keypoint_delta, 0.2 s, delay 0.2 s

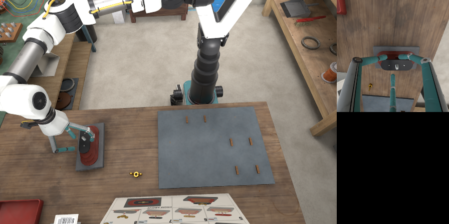R -369 721 281, 2 100 -1, 37 0 93, 59, tips 0 -26 199, 23 13 200, -47 27 199. Base. Camera 822, -3 87 49, 100 3 0

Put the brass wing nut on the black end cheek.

R522480508494489480462508465t500499500i501500500m516490500 B500500500
